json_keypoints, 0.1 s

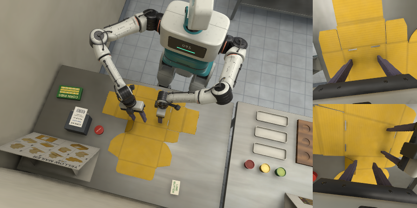R 517 -122 924, 12 29 -95, -13 95 28, 60. L 415 -18 855, 0 0 -100, 99 14 0, 97. Base. Camera 872 119 2272, -33 -13 -93, -37 93 0
{"right": {"points": [502.2, -157.5, 1037.7, 522.4, -160.6, 912.8, 511.9, -84.3, 934.9]}, "left": {"points": [415.3, -18.4, 974.8, 473.1, -9.9, 854.8, 357.6, -26.8, 854.8]}, "base": [0.0, 0.0, 0.000]}

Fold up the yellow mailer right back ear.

{"right": {"points": [480.9, -184.2, 1036.4, 489.3, -195.7, 910.7, 479.3, -118.2, 928.5]}, "left": {"points": [414.6, -18.3, 962.0, 472.2, -9.7, 841.9, 356.4, -26.5, 842.1]}, "base": [-0.1, 0.1, 0.000]}
